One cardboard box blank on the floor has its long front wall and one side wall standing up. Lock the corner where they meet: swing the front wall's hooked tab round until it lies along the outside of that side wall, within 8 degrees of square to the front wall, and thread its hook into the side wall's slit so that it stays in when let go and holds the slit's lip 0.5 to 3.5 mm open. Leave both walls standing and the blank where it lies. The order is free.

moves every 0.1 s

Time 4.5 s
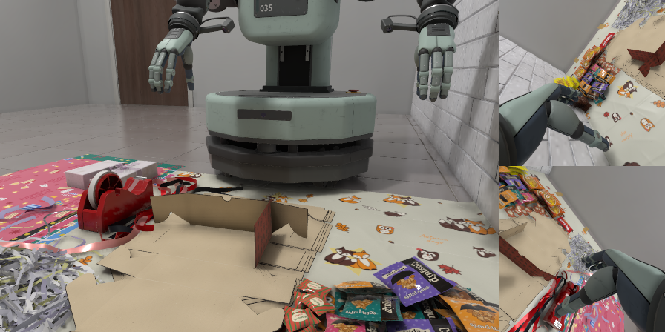C515 R464506427500600501465501406081t513490603i518589604m503590605r489590602e452395467 L577507401500600500534499594081t513510603i518411604m503411605r489410602e591392431

R500501500 L500501500
Rt506503501i500503499m500501500
Rt531522501i501508497m500508499r500503499
Rt549548489i503521488m500521494r499511496
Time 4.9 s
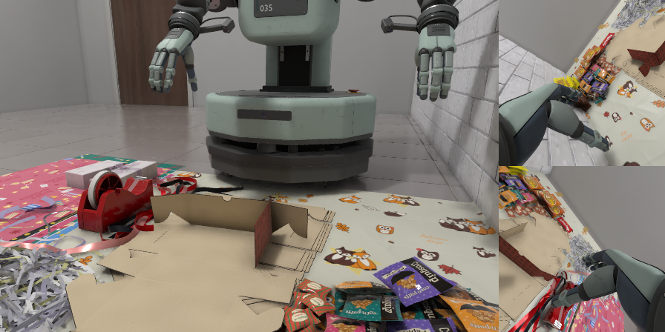C515 R465506427500600501465500406081t532501605i518594602m503595605r489592602e452395467 L577507401500600500534500594081t513510603i518411604m503411605r489410602e591392431

Rt542569472i504526481m500528489r497523487
Rt509575461i504523481m500525486r496526483
Rt488553469i502512488m500518487
Ri501504496m501508493
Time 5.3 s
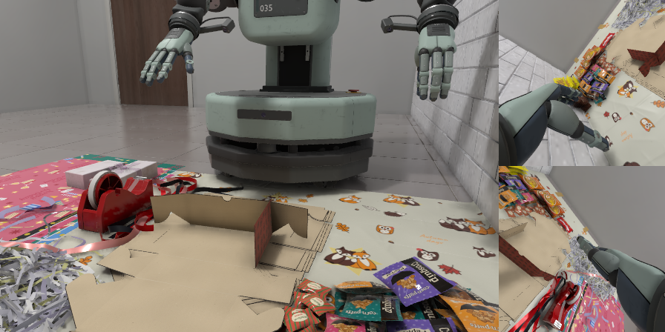C515 R465506427500600501465500406032t560576568i522617585m503624591r486618586e452395467 L577507401500600500534500594081t513510603i518411604m503411605r489410602e591392431

Rt489509496i501502498m501501499r500503497
Rt495498505i501494505m500474515r500491508
Rt492491511i502485512m500428510r503450518
Rt486486513i502480514m501413474r505417495
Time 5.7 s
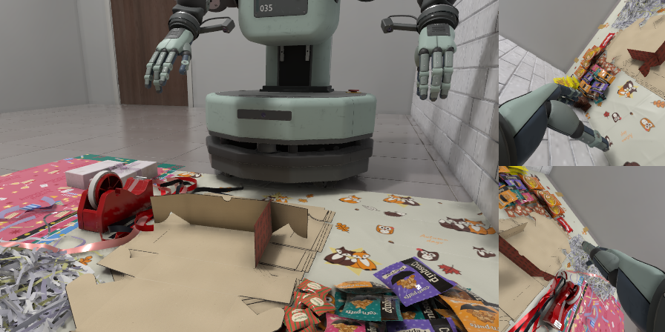C515 R465506427500600501465500406000t545579573i524608593m504574605r487588601e452395467 L577507401500600500534500594081t513510603i518411604m503411605r489410602e591392431

Rt480486509m501438453r506427459
Rt486490505i500491505r502462449
Rt492494502i500493503r501493468
Rt497498501m500500494
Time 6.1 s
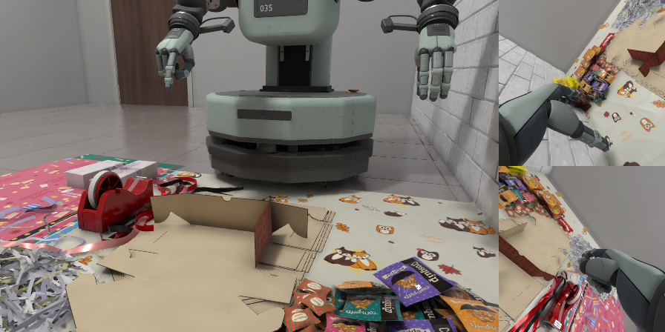C515 R465506427500600501465500406000t528567580i524594601m505533558r492531551e452395467 L577507401500600500534500594081t513510603i518411604m503411605r489410602e591392431

Rt499498501m500501495r500501496
Rt500499500 Lt506497501i500497499m500499500
Rr500500499 Lt531478501i501492497m500492499r500497499
Lt548452489i503479488m500481496r499490496
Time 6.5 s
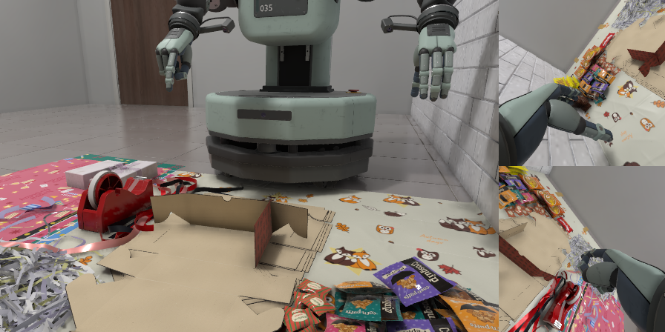C515 R465506427500600501465500406000t528566580i525593602m505534554r492532549e452395467 L577507401500600500534500594081t532499605i518406602m503405605r489408602e591392431

Lt542431472i504474481m500470487r497477488
Lt509426460i504478481m500472483r496474483
Lt489447468m500485489
Lt484471481i501496496m500492493r499493493
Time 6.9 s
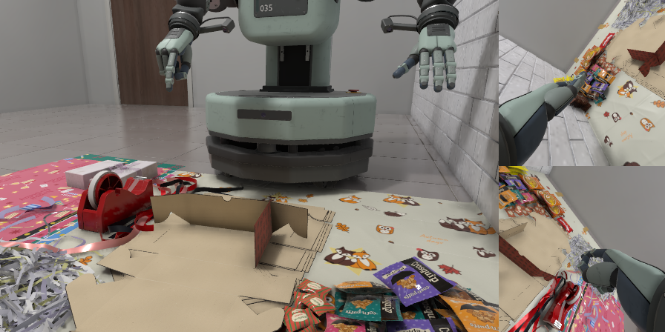C515 R465506427500600501465500406000t528566580i525593602m505534554r492532549e452395467 L577507401500600500534500594028t556420566i522383586m503376590r486381585e591392431

Li500498498m500497498
Lt495501504i501505505m500523514r500509508
Lt492509512i502515511m501571512r502548518
Lt485515515i502520514m501589477r505581495
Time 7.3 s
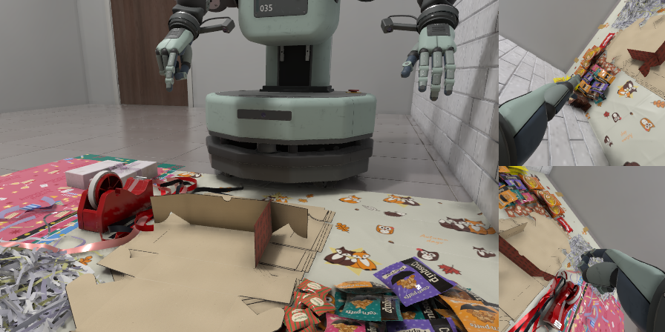C515 R465506427500600501465500406000t528566580i525593602m505534554r492532549e452395467 L577507401500600500534500594009t547418568i523388591m504404605r486396596e591392431

Lt482514511i501518511m501564453r506574461
Lt485509504i500511506r503538449
Lt491505502i500506503
Lt496503501m500500494
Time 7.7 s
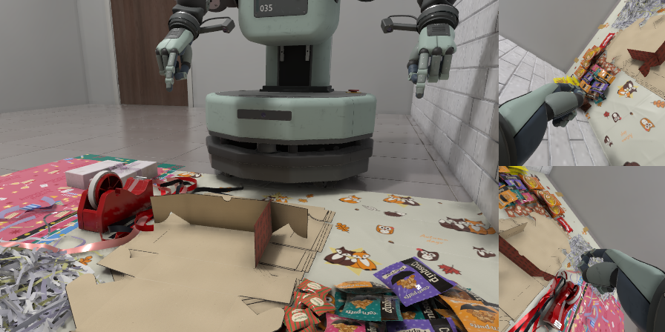C515 R465506427500600501465500406000t528566580i525593602m505534554r492532549e452395467 L577507401500600500534500594000t528431579i524406602m504467559r492469553e591392431

Lt499503502m500499495r500500496
R500506494500499500500 L493505500500501500500t500503500r500500498
R502512486500497500500 L483510502500503500500
R505520478500495500500 L473517503499506500500
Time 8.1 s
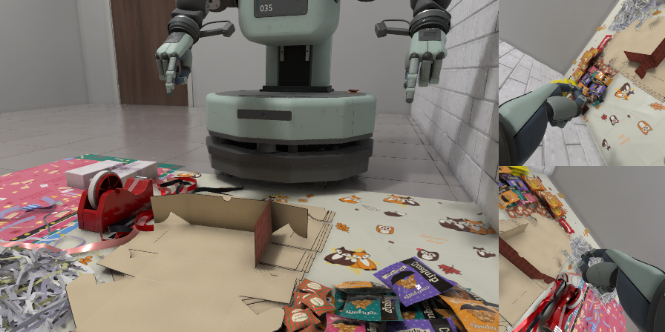C515 R465509423500600501468500405000t528566580i525593602m505534554r492532549e452398466 L572510401500600500537500593000t527435579i524407602m504466554r492469549e589394429

R506525473500493500500 L465522505498507500500
R506529470500492500500 L462527505498508500500
R506532470500492500500 L462529505499509500500
R506534472500492500500 L463531504499509501500
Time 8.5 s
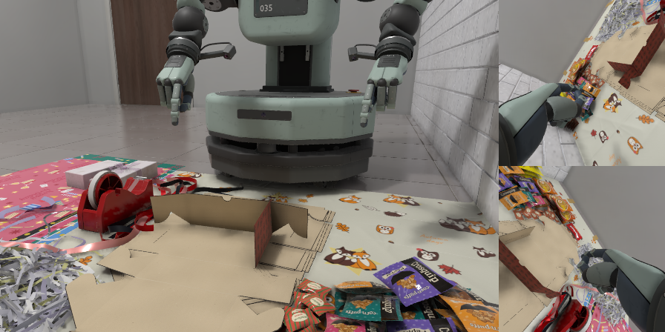C515 R468522410499600501479501402000t528566580i525593602m505534554r492532549e452409458 L556521403500600498548502587000t527435579i524407602m504466554r492469549e580405420

R504535474500492499500 L464532504498508501500
R504536475499492499500 L466535504498508501500
R503538477499492500500 L468537503498508501500
R503537480500492500500 L472537502499508500500
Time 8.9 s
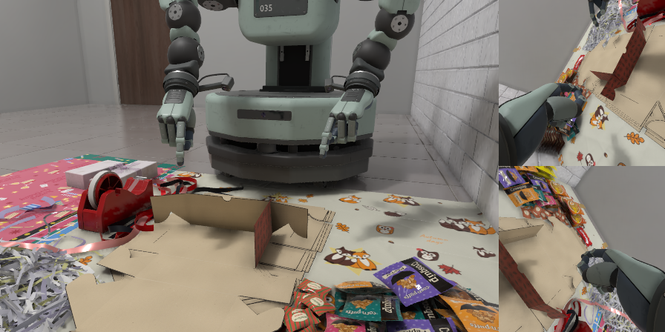C515 R470535401500600500490500401000t528566580i525593602m505534554r492532549e454425453 L543534404498600495557505582000t527435579i524407602m504466554r492469549e570421414

R502535484500493500500 L477535502499508500500
R501530488499495500500 L482531502499506501500
R501524491 L487525502499503501500
R501515494500499500500 L491516501
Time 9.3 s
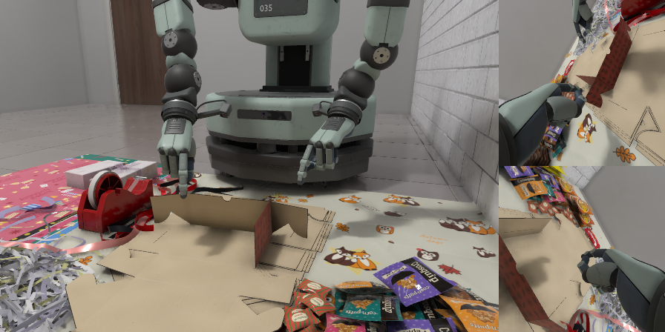C515 R471548395500600500498500400000t528566580i525593602m505534554r492532549e456438450 L535548405497600493564507576000t527435579i524407602m504466554r492469549e564434412

R501507498
hold
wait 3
R499502500 L500502500
R499503499 L500502499
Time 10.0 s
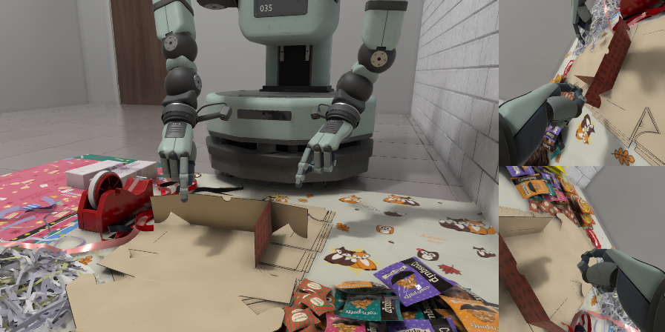C515 R471549395500600500498500400000t528566580i525593602m505534554r492532549e456440450 L534549405497600493564507576000t527435579i524407602m504466554r492469549e563436412

L500502499
hold
hold
R500515500 L502513500
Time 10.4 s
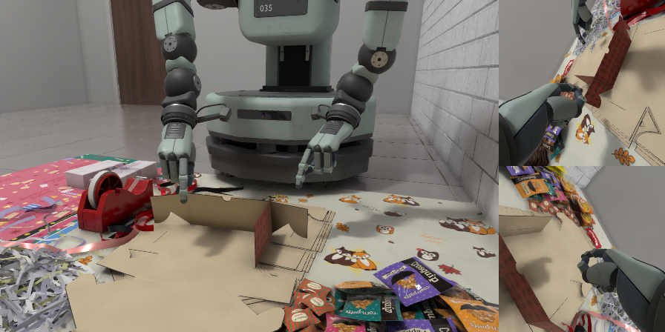C515 R471550395500600500498500400000t528566580i525593602m505534554r492532549e456440450 L534549404497600493564507576000t527435579i524407602m504466554r492469549e563436412

R501529500 L505525499
R501540501 L505533499
R500540500 L502534499
R499537501 L500532500
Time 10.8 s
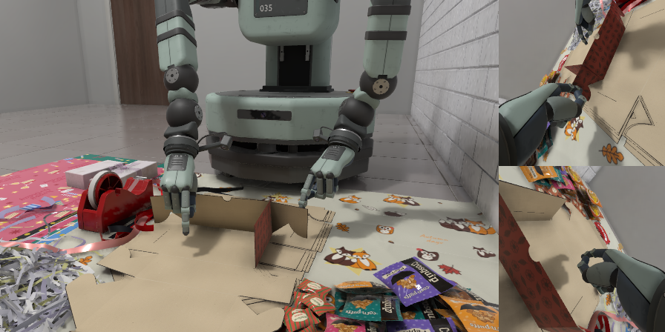C515 R471566395500600501498501400000t528566580i525593602m505534554r492532549e459454451 L536563404497600494564507576000t527435579i524407602m504466554r492469549e563448413

R500528500 L500524500
R500515500499499500500 L500513500
R500506500 L500505500
hold
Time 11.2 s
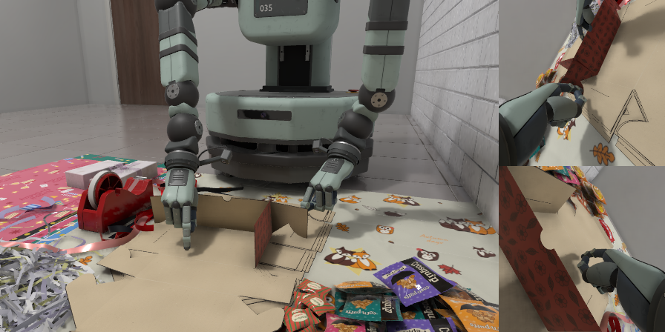C515 R471571395500600500499500400000t528566580i525593602m505534554r492532549e460462453 L536567404498600493564507576000t527435579i524407602m504466554r492469549e562454414

hold
R500502500
R500504500
R500507500
R500508500
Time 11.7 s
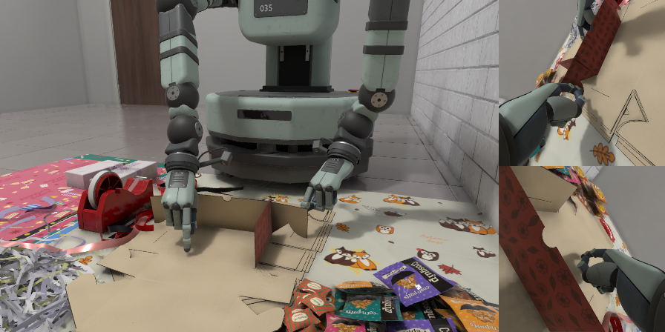C515 R471572395500600500499500400000t528566580i525593602m505534554r492532549e460464453 L536567404498600493564507576000t527435579i524407602m504466554r492469549e562454414

R500508500
R500509500
R500508500
R500508501i499499501
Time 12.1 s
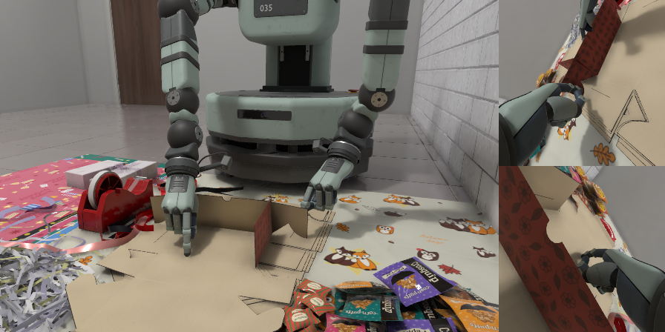C515 R471574395500600498499498400000t528566580i525593601m505534554r492532549e461466454 L536567404497600493564507576000t527435579i524407602m504466554r492469549e562454414

hold
hold
R499507502 L499503494499502500500
R499509502 L498503489497505500500
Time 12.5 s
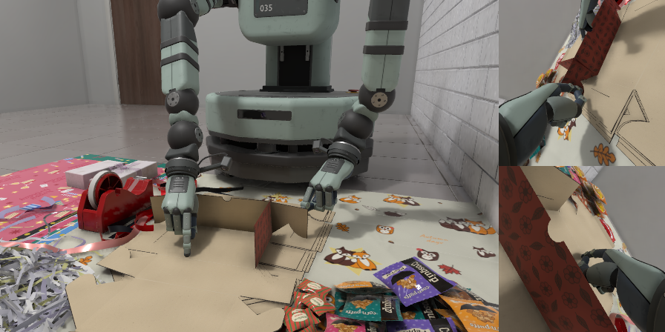C515 R471574394500600497499497400000t528566580i524593602m505534554r492532549e461467455 L536567403497600493565507576000t527435579i524407602m504466554r492469549e562455414

L498503486496506500500
R499509503i499498501 L497503486496507501500
L495503486495508501500
Ri499497501 L492503485495508501500i500499499
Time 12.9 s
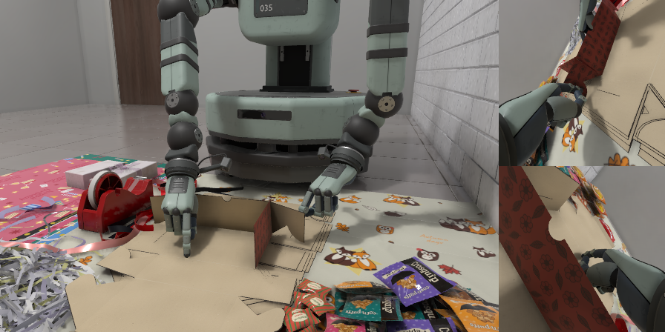C515 R471574394501600496499496400000t528566580i525594601m505534554r492532549e461467455 L535568397495599486572513568000t527435579i524408602m504466554r492469549e561457415

L491503485494508501500
R500509502 L490503487494507501500
Ri499495502 L489503489494507500500
L488503490494507500500
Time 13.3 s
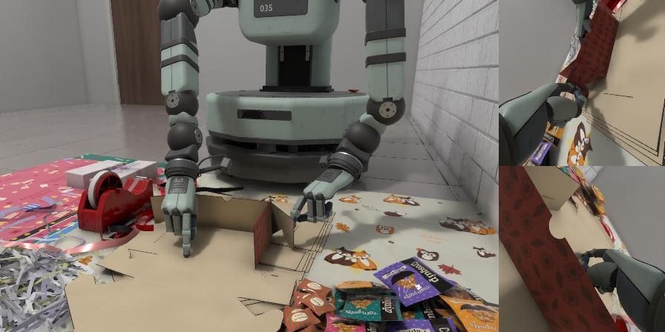C515 R471574394501600496499496400000t528566580i524594601m505534554r492532549e461467455 L531569391493597478580519558000t527435579i524410602m504466554r492469549e559460416

L488503492495507500500
Ri499494502 L489502494496506500500
L489502496496505500500
R500509504i499493502 L489502498497504500500i501495498
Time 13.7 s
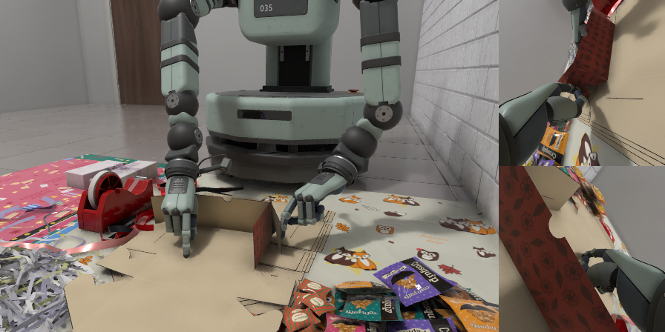C515 R471574394501600496499496400000t528566580i524594601m505534554r492532549e461467455 L527569388491596473584522550000t527435579i523413603m504466554r492469549e557463417

R500510504i499493503 L488502499i502493498
Ri500493503 L488503500500501500500
L489503501i504489497
Ri501490503 L490503502i505486496
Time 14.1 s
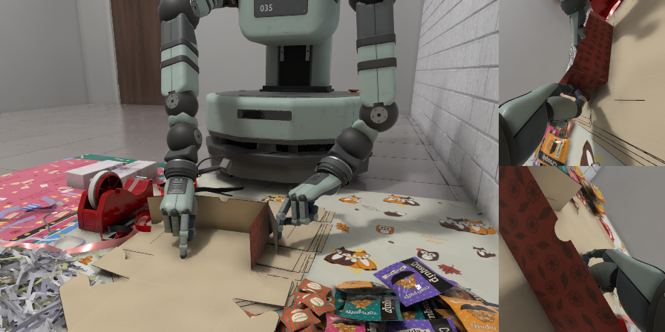C515 R471574394500600496498496400000t528566580i522596601m505534554r492532549e461468455 L524569387490595470585524547000t527435579i520419605m504466554r492469549e556463418

R502510504 Li505484495
Ri502489504 Li506483494
R503511506i504489504 L494502501i506481493
Li507480492
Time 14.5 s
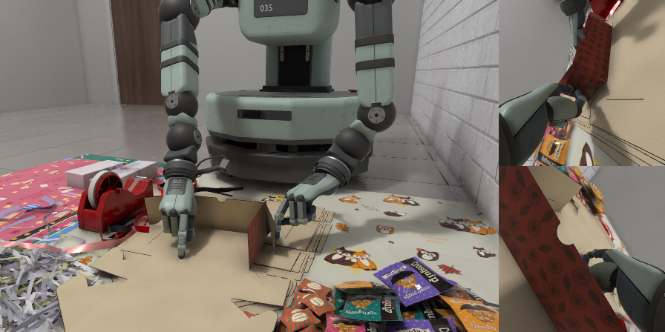C515 R470574393500600495498495400000t528566580i521596600m505534554r492532549e461468455 L523569388490595470585524547000t527435579i520417605m504466554r492469549e555463418

Ri505488504 Li508480492
Ri503487504 Li508479491
Ri504486505 Li509478491
L494501500i509478490
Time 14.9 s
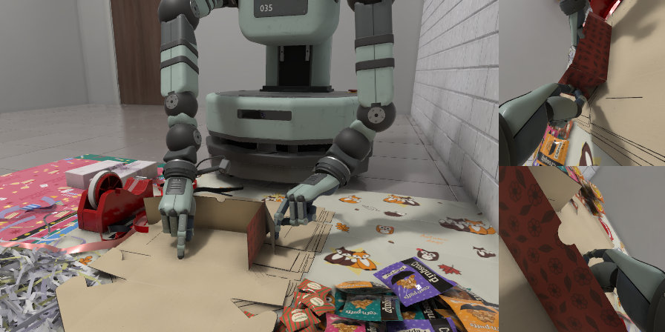C515 R470575393500600495497495400000t528566580i521596600m505534554r492532549e461468455 L523569388490595470585523547000t527435579i521415604m504466554r492469549e555463418

Ri504485505 L494501500i510477489
L494501500i511476487
R505511506i505484505 L494501500i511476487
Ri505483505 Li510477486
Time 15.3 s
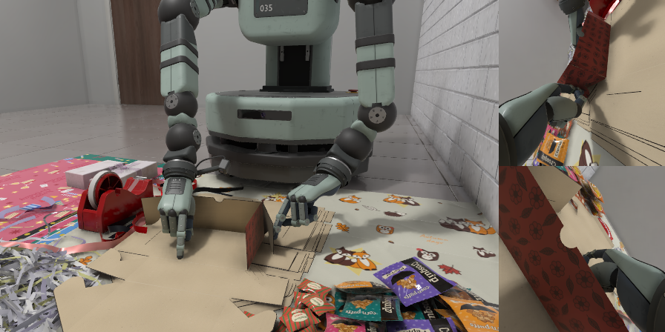C515 R470574393500600495497495400000t528566580i521595601m505534554r492532549e461468455 L524569388491595471585523547000t527435579i524411604m504466554r492469549e555463418

L493500500i509478486
Ri505483504 Li508477485
Ri506483504
Ri506483504
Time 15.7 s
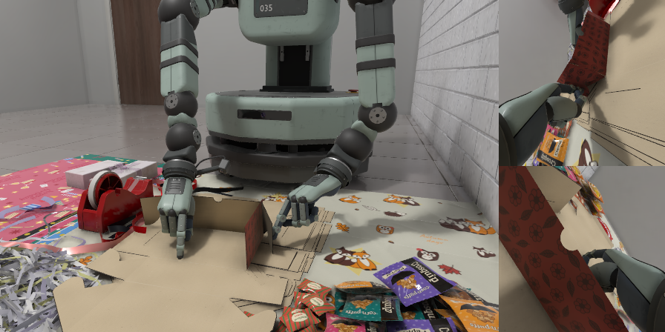C515 R470574393500600495497495400000t528566580i522594601m505534554r492532549e461468455 L524570388491595471585522547000t527435579i526409604m504466554r492469549e555463418

Ri506483504 Li506478485
Ri506483504 Li506478485
L500502500500500500500i505479485
Ri504483504 L500501500i505480486
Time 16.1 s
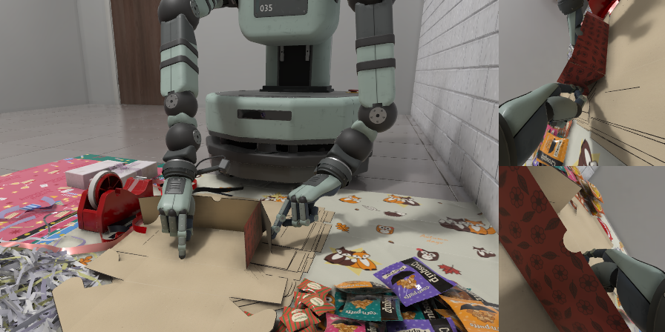C515 R470574393500600495497495400000t528566580i525593602m505534554r492532549e461468455 L525570388491595471586522547000t527435579i527406602m504466554r492469549e556463418

L497499500500500501500i503484488
Ri503482504 L496498500i502489491
L500499501i502488490
L501500501501500501500i501491492
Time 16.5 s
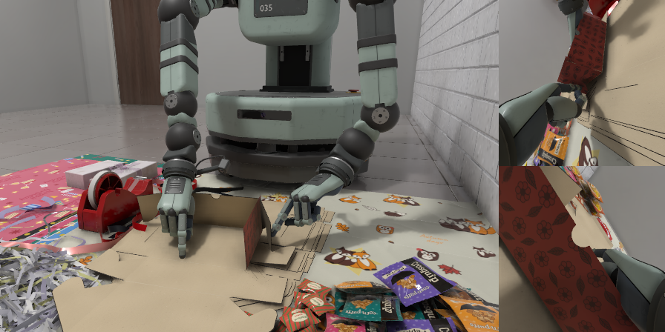C515 R470574393500600494497494400000t528566580i525593602m505534554r492532549e461468455 L526569388491595470586523547000t527435579i527402600m504466554r492469549e556463418

Li501492492
R505512508506498500500 Li500495495
Ri502483504 L499501500i500495497
Li499496498
R505511508 Li499497499
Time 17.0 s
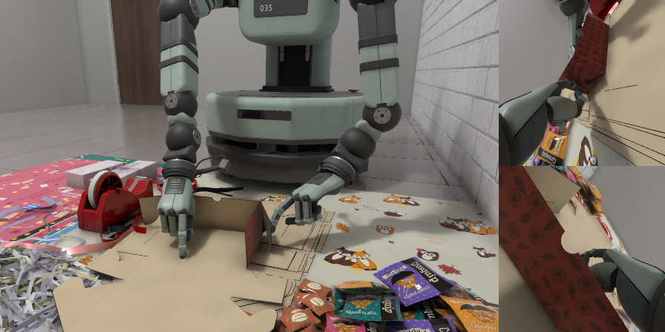C515 R470574393500600495497495400000t528566580i525593602m505534554r492532549e461468455 L526569389490595471585523547000t527435579i526399595m504466554r492469549e556463417

R505509508 Li499498500
Ri501482504 L500501499500500500500i499499501
R504508507 Li499499501
Ri500483504 Li499500501
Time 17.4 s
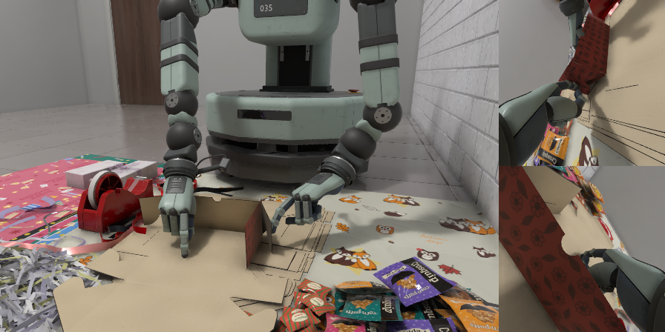C515 R470574393500600496497496400000t528566580i526591602m505534554r492532549e461467455 L526569388490595471586523546000t527435579i525400597m504466554r492469549e556463417

R503508506 Li499502502
hold
Ri499486503 Li500501501
hold
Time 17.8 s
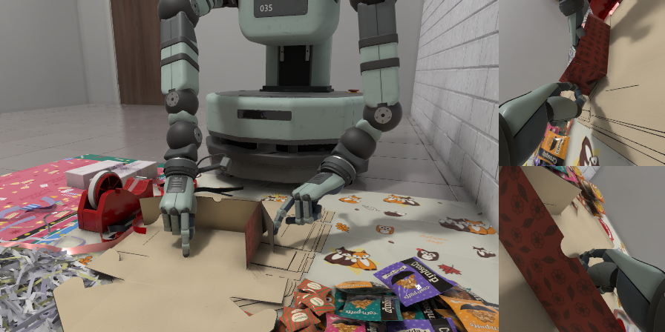C515 R471574393500600496498496400000t528566580i526590603m505534554r492532549e461467455 L526569388490595471585523546000t527435579i524403600m504466554r492469549e556463417

Ri499487503 Li500500501
Li501501501
Ri499488503 L498502500
R502508506i498488503 L496502500i501501500
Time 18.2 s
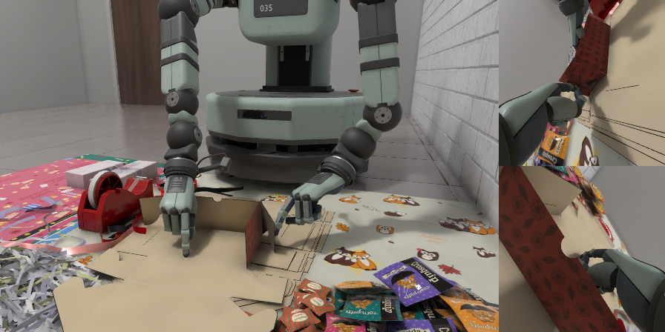C515 R471574393500600496498496400000t528566580i526590603m505534554r492532549e461467455 L526569388490595471585523547000t527435579i524406601m504466554r492469549e556463417

Ri498489503 L495502500
L495503500i501500500
Ri498489503
R501507505i499489503 L498502500
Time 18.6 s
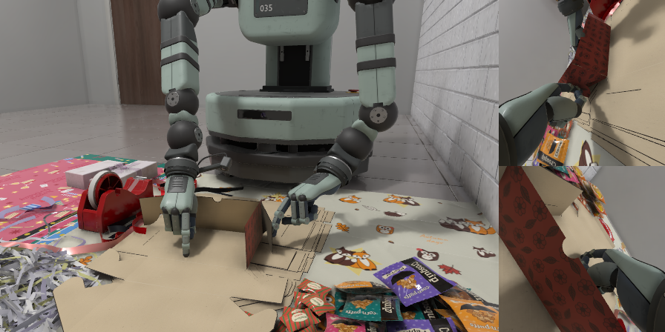C515 R471574394500600497498497400000t528566580i525591603m505534554r492532549e461467454 L524569388490595471585523547000t527435579i524409602m504466554r492469549e555463418

Ri499490503
Li502497498
Li502496498
Ri499490502 L498502500
L496502500
Ri499491502 L494502499
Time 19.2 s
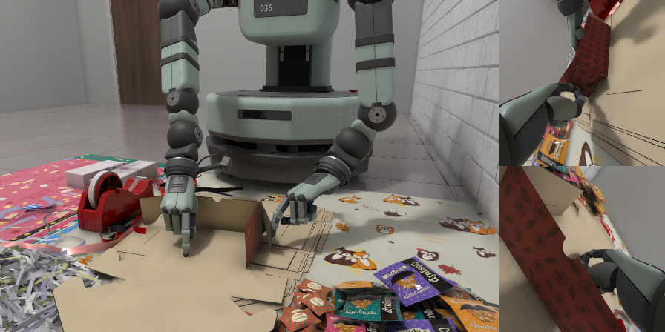C515 R471574394500600497498497400000t528566580i524591602m505534554r492532549e461466454 L523569388490595471585523547000t527435579i524410602m504466554r492469549e555463418

L494501499
L495501500i502493498
L496502500i502491497
Ri500492502
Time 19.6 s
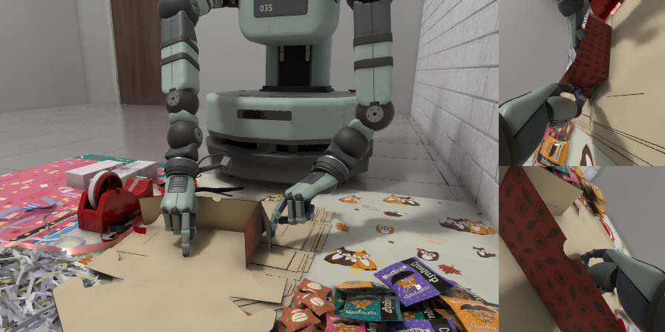C515 R471574394500600497498497400000t528566580i523591602m505534554r492532549e461466454 L522569388490595471585523547000t527435579i523413604m504466554r492469549e555462418

Li503491497
Li503490496
L498501500
L498499500i504489496
L498497500i504487495
L498496500i504487495
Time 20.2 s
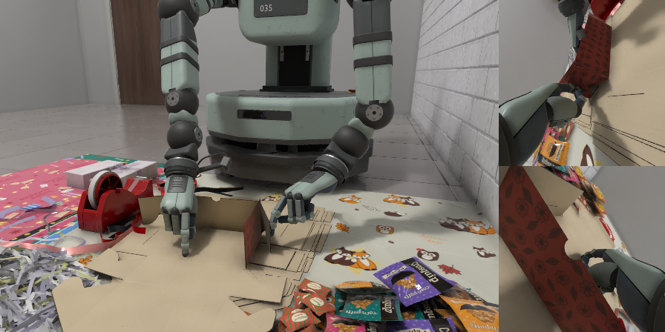C515 R471574394500600497498497400000t528566580i523591602m505534554r492532549e461466454 L523568388491595471585523547000t527435579i524412603m504466554r492469549e554462417

Ri500492503 L497496499
R501507504 L497495499i503488494
Ri501492503 L497495499i502488494
R501507504i501494502 L497496499i502487494
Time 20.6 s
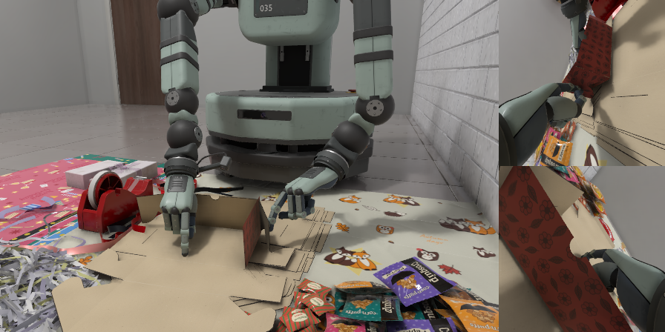C515 R471573394500600497498497400000t528566580i523591603m505534554r492532549e461466454 L523566388491595471586523547000t527435579i525410602m504466554r492469549e554459417

L497496499
R502507504i502494502 L498495499i502487494
R502506504 Li502488494
Ri502495502 L497499499
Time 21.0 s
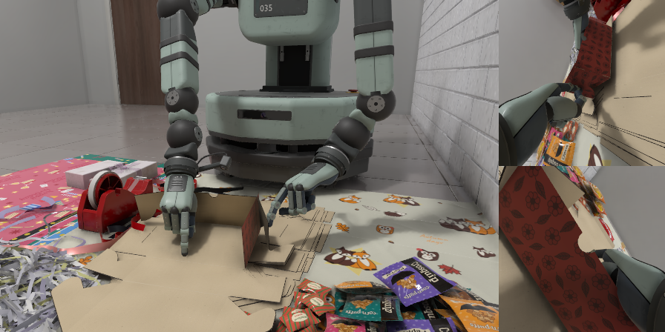C515 R471573394500600497498497400000t528566580i523591603m505534554r492532549e461466454 L523564388491595471586523547000t527435579i525407601m504466554r492469549e554458416

Ri502495501 L497500500
hold
hold
Li502491496
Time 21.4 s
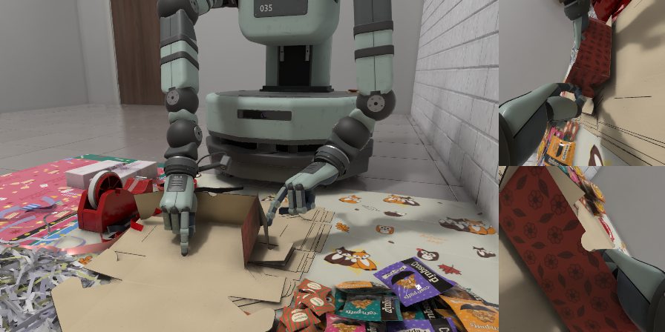C515 R471573394500600497498497400000t528566580i524592602m505534554r492532549e461466454 L523564388491595471585523547000t527435579i524406601m504466554r492469549e554458416

Ri502494502
Li502492496
Li502490495
Ri503494502
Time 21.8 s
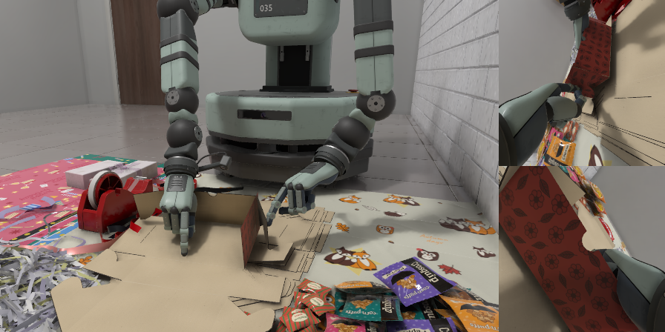C515 R470573394500600497498497400000t528566580i524592602m505534554r492532549e461466454 L523564388490595471585523547000t527435579i524406602m504466554r492469549e554458416

L498501500i503491495
R502505504 L499501500i503492495
Ri503495502 L500501500
R503505503 L500500500
